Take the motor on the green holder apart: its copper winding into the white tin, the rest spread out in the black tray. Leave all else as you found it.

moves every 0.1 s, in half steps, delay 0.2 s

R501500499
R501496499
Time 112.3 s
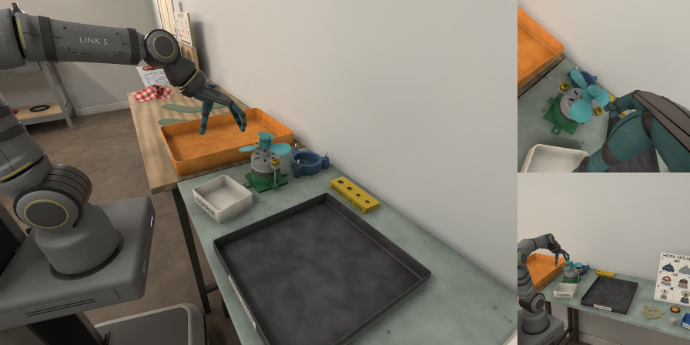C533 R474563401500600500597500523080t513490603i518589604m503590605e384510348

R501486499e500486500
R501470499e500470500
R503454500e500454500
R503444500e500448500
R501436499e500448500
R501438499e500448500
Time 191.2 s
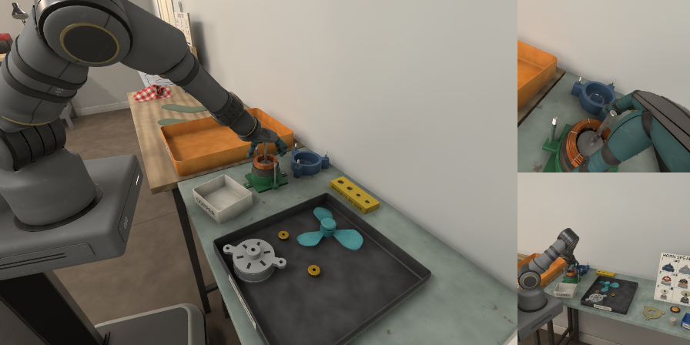C533 R501591416492594534598500521080t512491604i518585606m503587605e449500337

hold
hold
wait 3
Rt500505501i500499500m500498500
Rt500507501i500497500m500496500
Ri500498500m500496500
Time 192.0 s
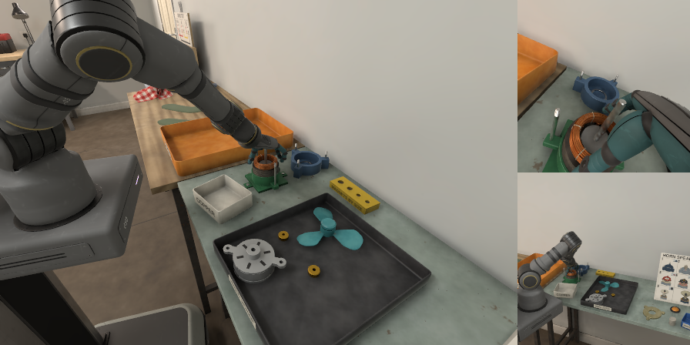C533 R501595416493594534598500521080t512491604i518585606m503587605e452504336

Rt500504500i500501499m500495500
Rt500503500i500507498m500495500
Rt500503500m500495500
Rt500498500m500495500
Rm500495500
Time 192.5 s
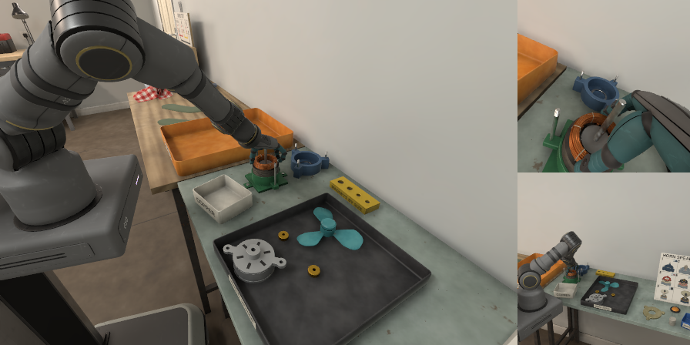C533 R501595416493594534598500521070t513499605i517581607m503582605e452504336

Rt500499500m500500499
Rt500509501i500497501m500499500
Rt501518501i500491502m500497500
Rt501523500i500488503m500494500
R500496500t501519500i500490502m500492500
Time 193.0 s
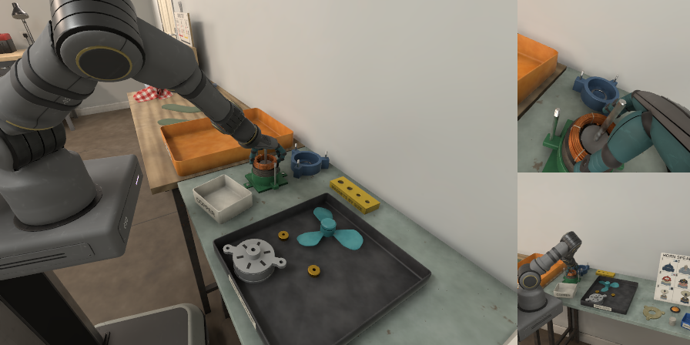C533 R501595416493594534598500521071t513497605i517585605m503578605e452504336

R500476500t500518499m500490499
R501452499t500517499
R501422499e453434517
R501402499e439426520
R501392499e435432513
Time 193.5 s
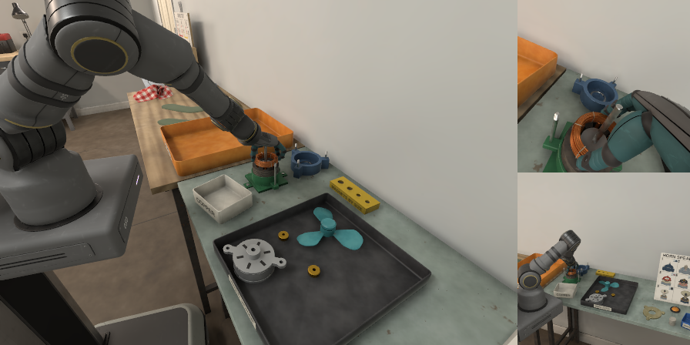C533 R501592416493594534598500521063t513503605i517580607m503579605e450501337

R499394499501502501500
R492404494501510501500
R483420488501520501500
R472450477500534500500
R462480469500546500500
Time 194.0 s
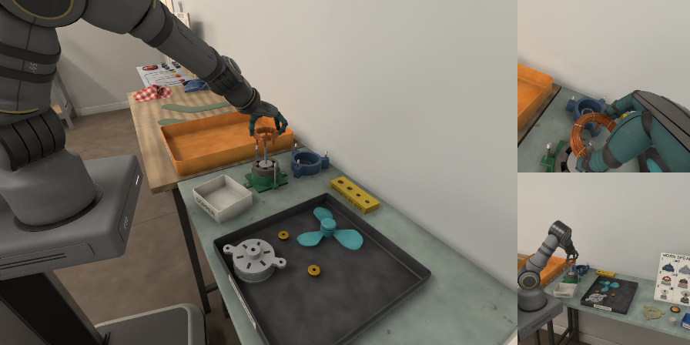C533 R501570416493594535598500519064t513503605i517580607m503578605e437488339

R457506464500554500500
R456520462500558500500
R457528461500558500500
R457532461500558500500
R457538461500558500500
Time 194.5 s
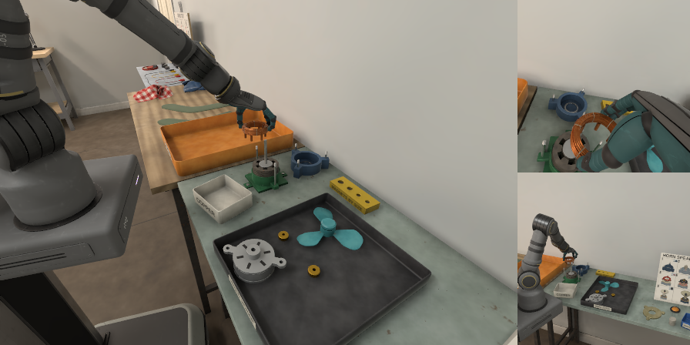C533 R493566409505594535599500486064t513503605i517580607m503578605e421478347

R456542462500558500500
R456544462500560500500
R456544462500560500500
R457546464499558501500
R457546464500558503500
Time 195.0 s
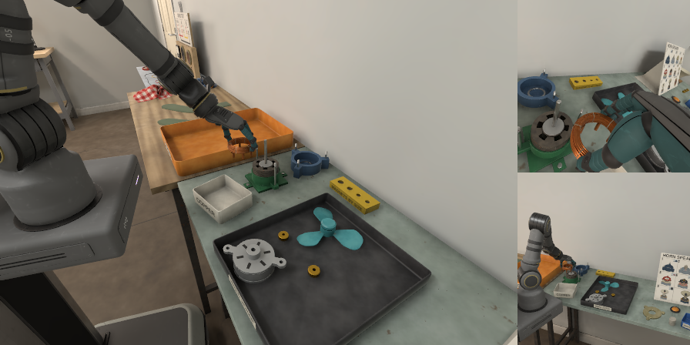C533 R484574401520593530583500445063t513503605i517580607m503578605e421478352

R457546464499558501500
R458544465500556500500
R461540468500552500500
R467534471500544500500
R479522481500530500500
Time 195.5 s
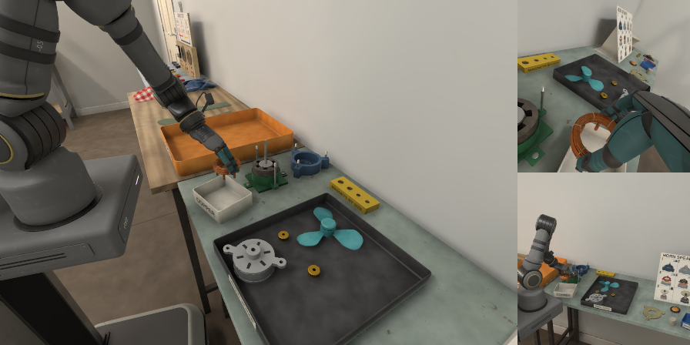C533 R475585393530593518551500414064t513503605i517580607m503578605e431483356

hold
hold
R500500497
hold
R501504499t500516500i500494501m501492500
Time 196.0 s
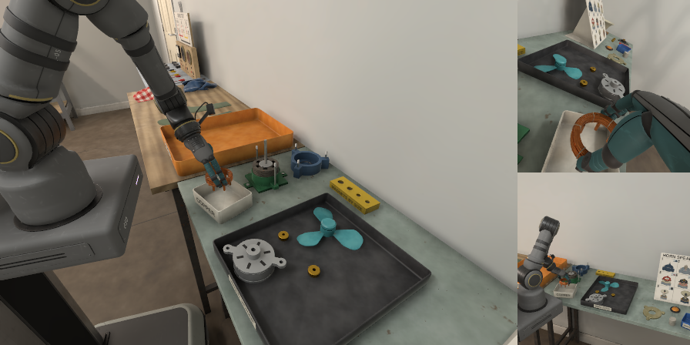C533 R470589389534593512532500405064t513503605i517580607m503578605e436486358

R501526499t500514500i500496501m501493500
R501552499t500511500i500498500e545538512
R500566500t500510500i499499500m501494500
R500562500t500509500
R500548500t500509500i499500500m501495500
R500534497
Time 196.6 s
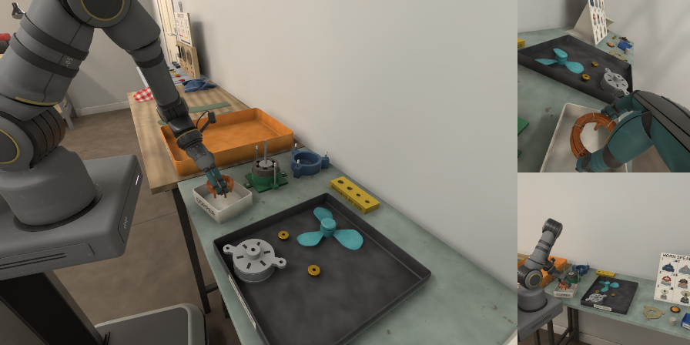C533 R471597389534593511532500405064t512502605i517580607m504578605e442492360

R500518497t500508501i500501500
Rm500495500
Rt500508500i500499500
hold
hold
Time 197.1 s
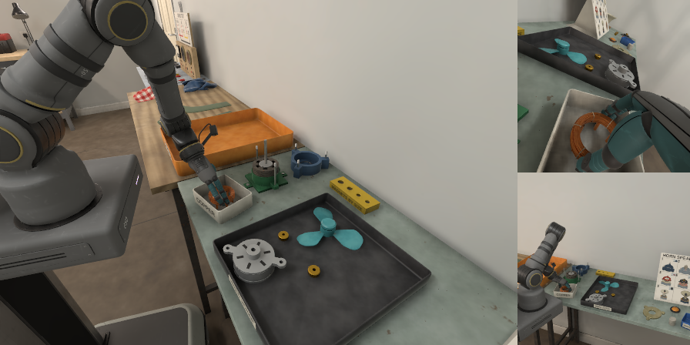C533 R471604389534593512532500405065t512502605i517581607m504579605e446497363

R500500500t500504500m500497500
R500502500t500500501i500501500m500499500
Rt500499501m500501500
R501498499t500499501i500502500m500501500
R501496499i500499500
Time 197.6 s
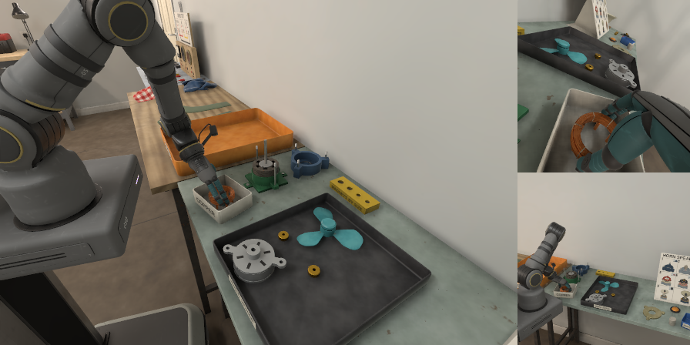C533 R470604389534593512532500405066t512502605i517581607m504579606e446497363

R501490499m500501500
R501468499i500498500
R504442502500496500500t500501500
R518428513500480500500
R533430526500462500500t500497500i501504499m500503500
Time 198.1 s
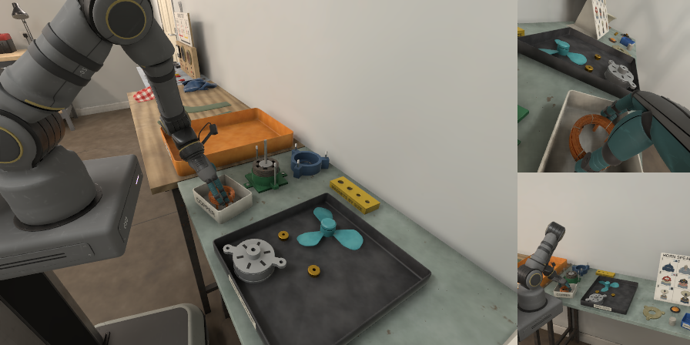C533 R471603389534593512532500405067t512500606i517578607m504581606e445496362

R546444536500450500500t500495499i501506498
R553458541500444500500i501507498
R554470542500442500500
R554476542500440500500
R554478542500440500500i500505498e493494476
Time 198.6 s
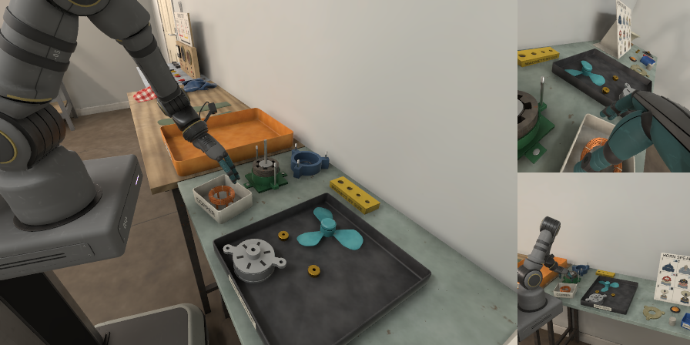C533 R477589395529594520556500417071t512497605i517578607m504583606e436486357

R554478542500442500500
R554480542501442499500
R554482542501442499500
R556484544501442499500
R554490542500442500500
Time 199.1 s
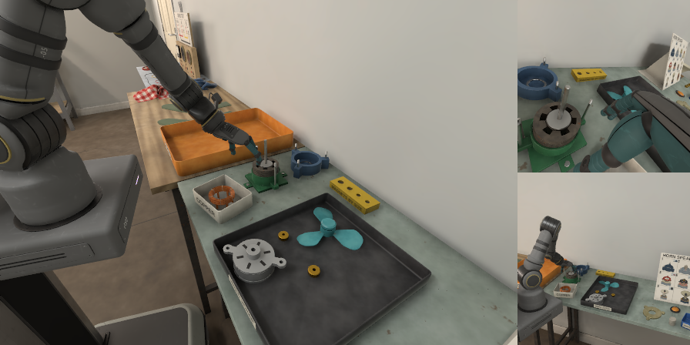C533 R489584405517594530587500450073t512496605i517580607m504583606e434485352

R551498539500446500500
R543504534500454500500
R529504522503470500500
hold
R504500502
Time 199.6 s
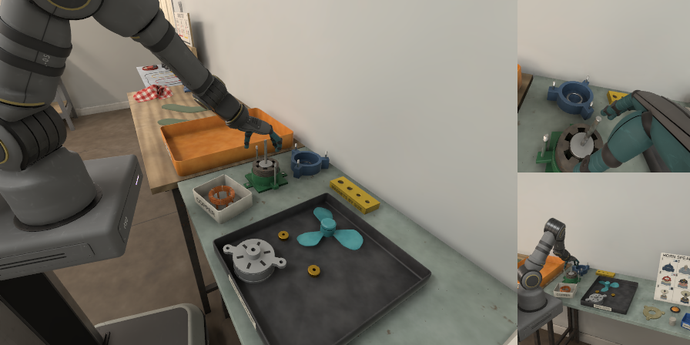C533 R499583414504594534599500490073t512496605i517580607m504583606e439488349

R501500499500500500500
hold
hold
hold
R500530500t501496499i500507498m500504500e524520493
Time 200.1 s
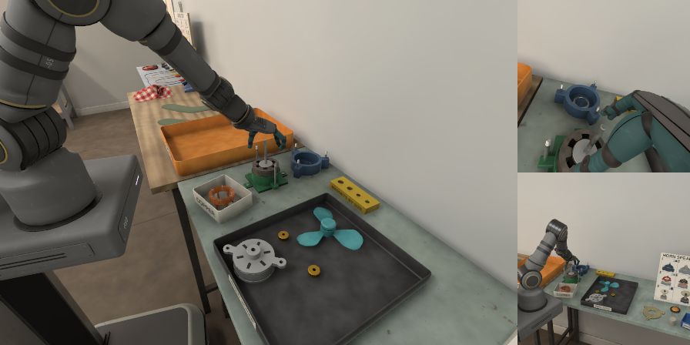C533 R501583416501594535600500496073t512496605i517580607m504583606e440489349

R500558500t501494499i500509498m500506500e543540492
R500574500
R500568500
R500554500
R500540500
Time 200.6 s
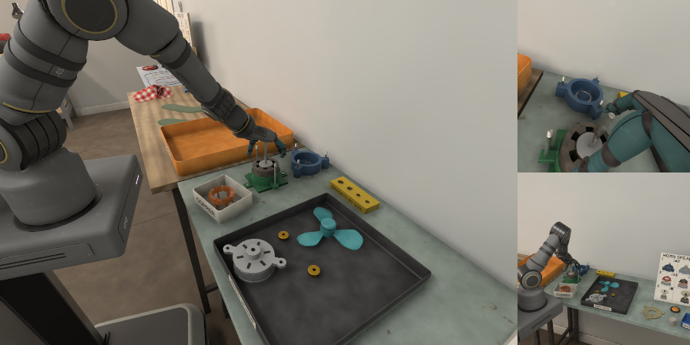C533 R501591416501594535600500496080t513491604i517587605m504588606e446494348

R500524497
hold
hold
R500500500
hold
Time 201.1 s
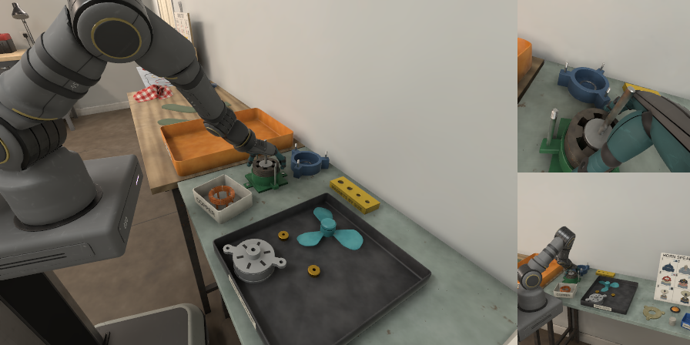C533 R501600416501594535600500496080t513490603i517589604m504589606e451501348

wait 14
Rt500508501i500493501m500497500
Rt500509501i500492501m500495500
Ri500492501
Rt499500500i500499500m500496499
Rm500496500
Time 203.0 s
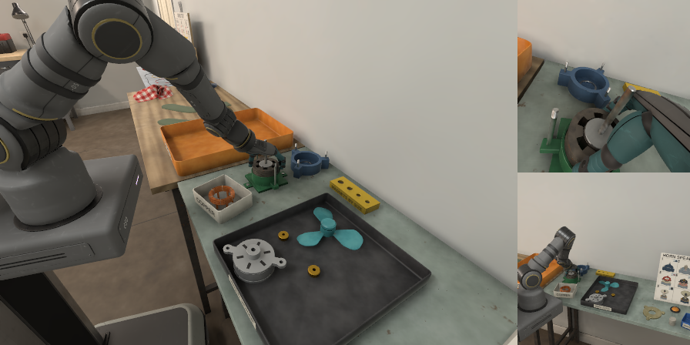C533 R501600416501594535600500496078t513495604i517584605m504587606e451501348

Rm500495500
Rt500513502i500491502m500498501
Rt501529501i500481502m500493500
Rt502543497i499473501m500488500
Rt502543495i499472499m500486499
Ri499472499
Rt502541495
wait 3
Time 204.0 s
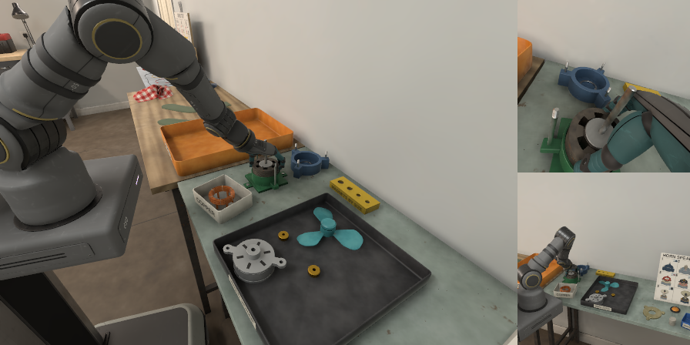C533 R501600416501594535600500496072t513498605i518582605m503583605e451501348

hold
R502498496
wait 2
R503486497
R503470497
R501450499
R500434497e460454499
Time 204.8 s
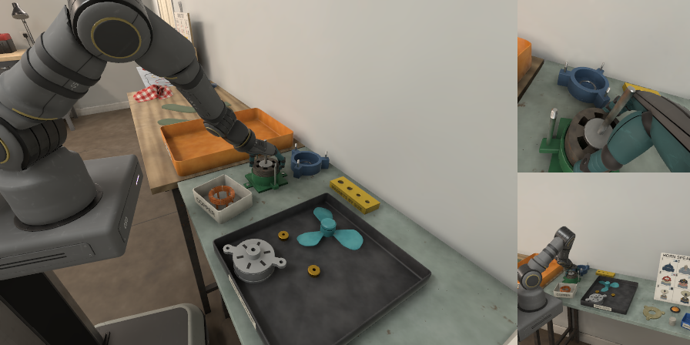C533 R501599416501594535600500496072t513498605i518582605m503583605e451500348

R499420499e450446500
R499410499
R500408500
R502412496
R510414482
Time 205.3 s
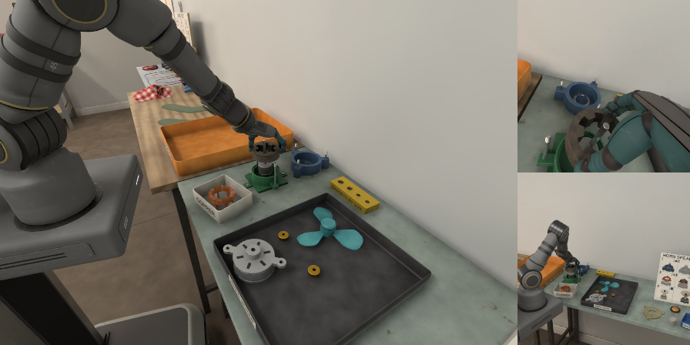C533 R501584415501594535600500496072t512498605i518582605m503583605e442491348

R524420461500502500500
R545450429500506500500
R563486398500510500500
R575520379500510500500
R578536373500510500500
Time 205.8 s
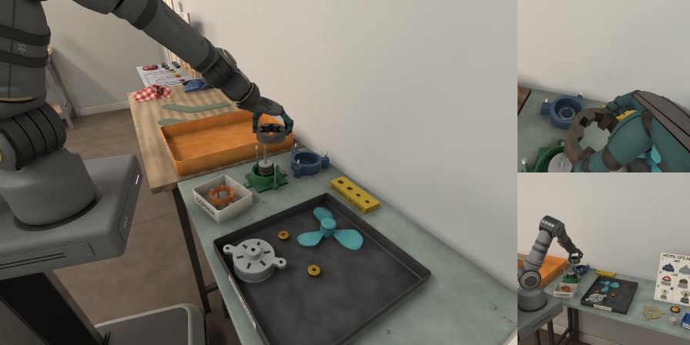C533 R506569408502594535600500494072t512498605i518582605m503583605e431482346

R578544373500510500500
R576546374500510500500
R576544374500510500500
R575544376500510500500
R575544376500510500500
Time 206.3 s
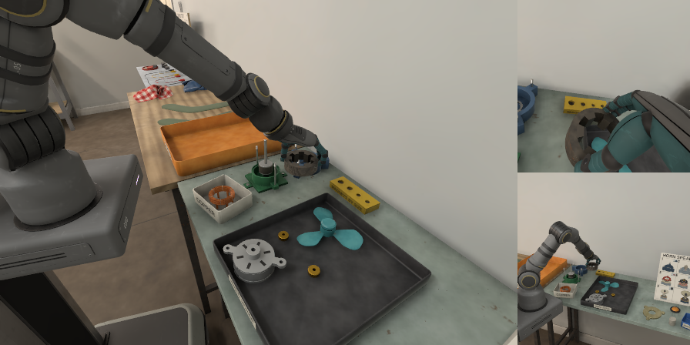C533 R522576383504594535599500487072t512498605i518582605m503583605e437488336

R575544376499512499500t504541496i498472500m501486500
R575544376499512499500
R576542377499510499500
R575542381501510499500
R569542387501510499500
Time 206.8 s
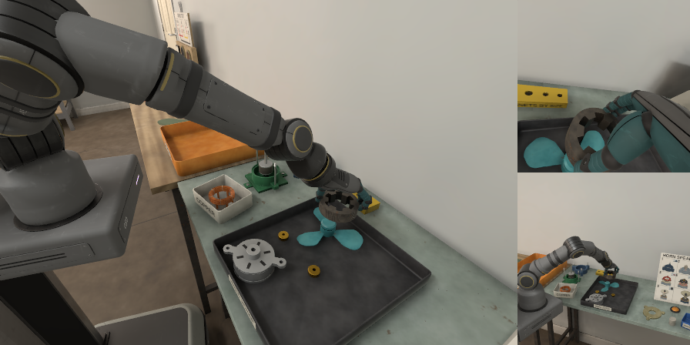C533 R540588354507594534598501478072t513498605i517582605m503583605e445504320

R557546407
R546550426499506499500
R528552457
R513552479
R504542496
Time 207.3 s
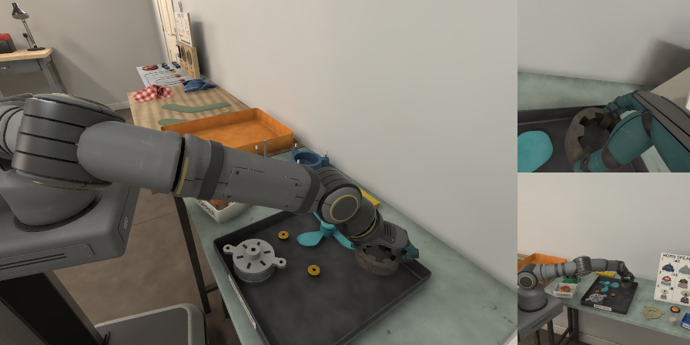C533 R553599332509593534596501473072t513498605i517582605m503583605e450527311

R501532499
hold
R500504503
hold
R499496501t502540496
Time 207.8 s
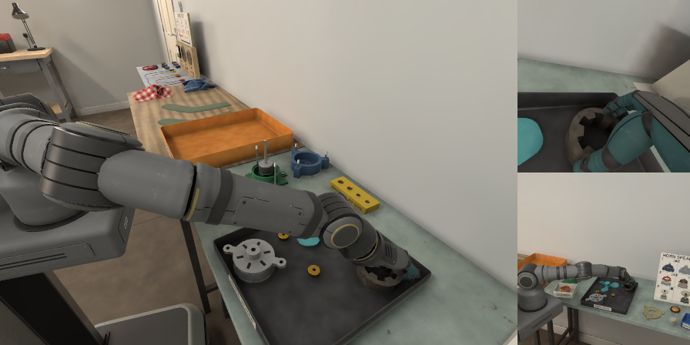C533 R555607330510594534596500472072t513498605i517582605m503583605e452535312

hold
hold
hold
hold
R500498500t501537497i499474500m501487500
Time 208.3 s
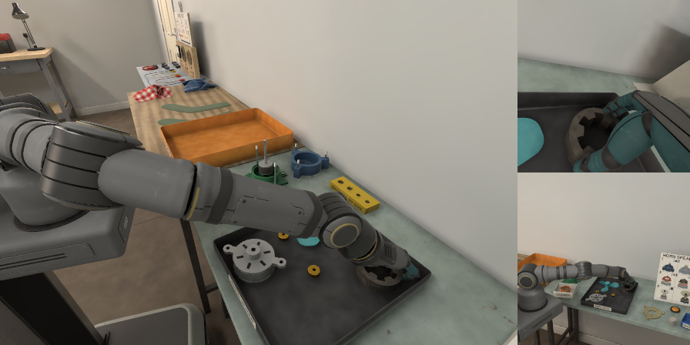C533 R554607330510594534596500472072t513498605i517582605m503583605e452535312

R500502500t500517501i499488501m501494500
R500500500t500499500i500501500m500501500
hold
R500496500t500499500i500502500m500502500
R500490500t500499500i500502500m500502500
R499464501t500498500i500503500m500504500
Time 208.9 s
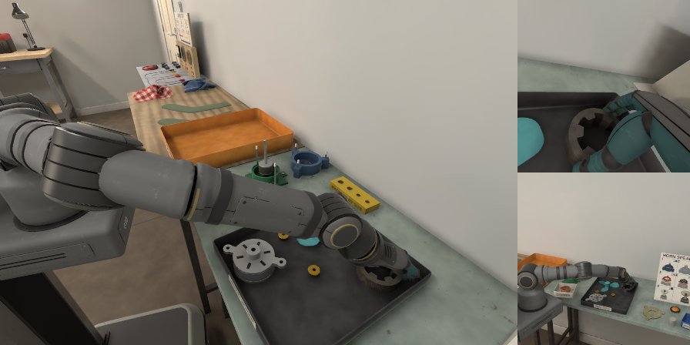C533 R555607330510594534596500472076t513495604i517584605m503584605e452535312

R496438507501502499500t500495499i500504499m500504500
R479420533506508497500
R462422559509512495500m500502500e478382518
R456442564509514495500
R462466553507512496500
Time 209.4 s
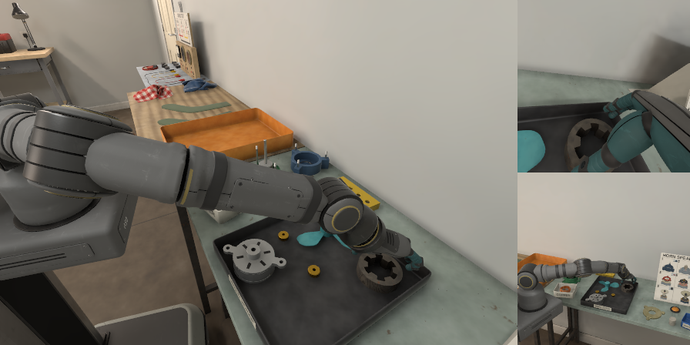C533 R554599332511593535596499471080t513491604i517587605m503589605e450528311

R469482543506510497500
R474488539506508497500
R472492540507508499500e502436586
R471492542507508499500e504436626
R466484552509512497500e495436660
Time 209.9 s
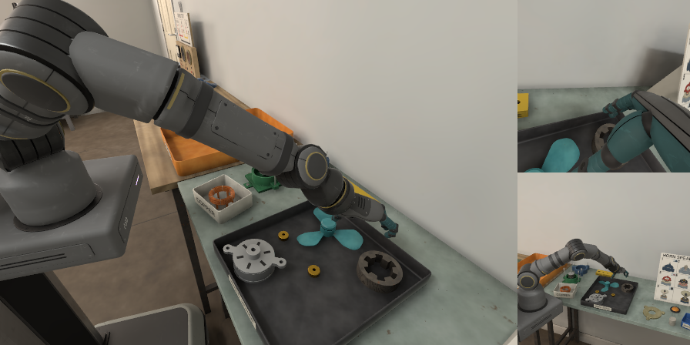C533 R546590344518591538593497463080t513490603i517586605m503589606e448507322

R460470563509516492500e479444661
R453464570510518490500e463454643
R444464581510520490500e448462630
R437464593513524490500
R433464603513524490500e419478633
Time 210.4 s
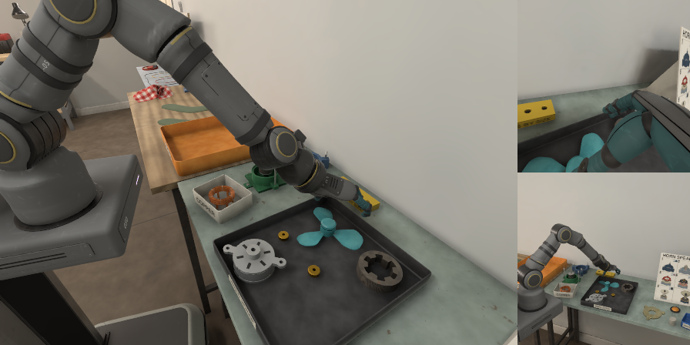C533 R538587356524587542589497455080t513490603i517586605m503589606e445494352

R433466603513524490500e409492637
R433468603513522490500e393512643
R433464606514524489500e375530641
R430460612514524489500e359542627
R427458617516526488500e351548601
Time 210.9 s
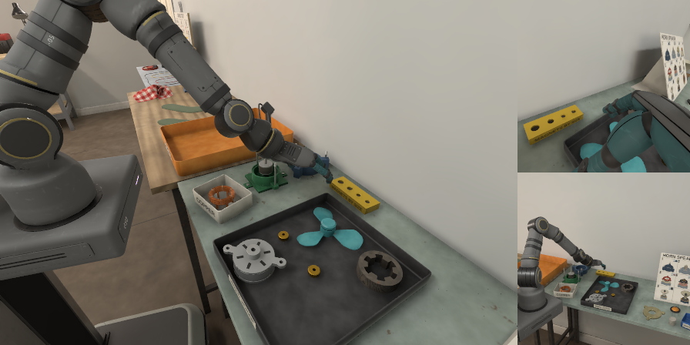C533 R525580375537581545581497441080t513490603i517586605m503589606e428490381

R427468617516524488500
R431490610516522488500
R440516596513520490500
R453542575509516492500
R466556554506512494500
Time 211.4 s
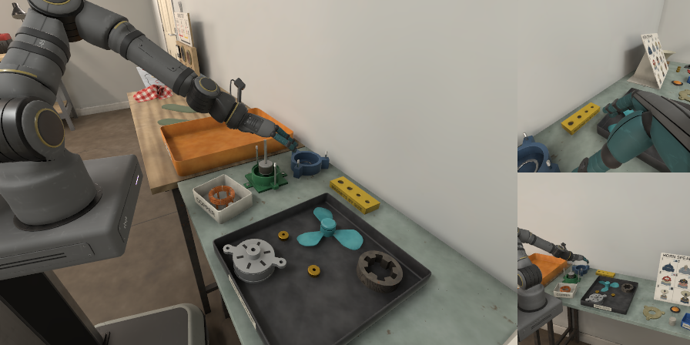C533 R509572402553571546567498425080t513490603i517586605m503589606e398500402

R477560536506508497500
R484548524504506499500
R493530513
R497512506
hold
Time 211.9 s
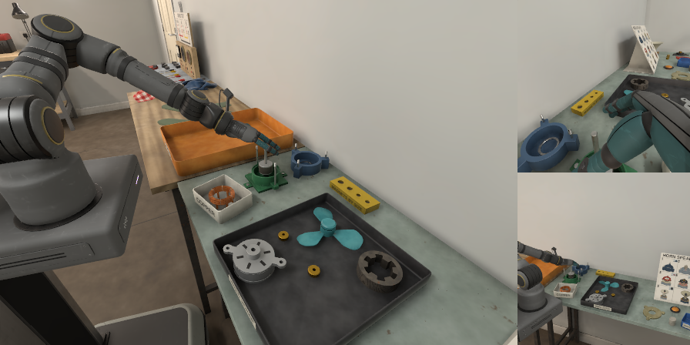C533 R501582414560566544559500419080t513490603i517586605m503589606e388514409

hold
R500528497t500505501i501500500m500499500
R500558497t500511501i500494500m500493500
R500574497t500515501i500490500m500488500
R501570499m500489499
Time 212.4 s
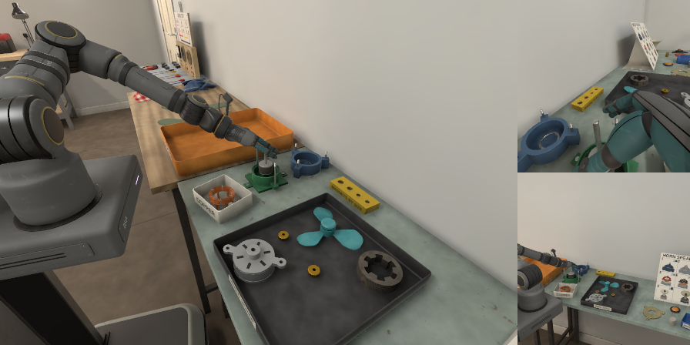C533 R500586415561566544559500419080t513492604i518585606m503589605e388516410

R503558497t500505500i500493499m500491500
R503542497t500503500m500495500
R500524497t500504500i500499500m500499500
Rt500512500i500495501m500498500
Rt499500500i500499500
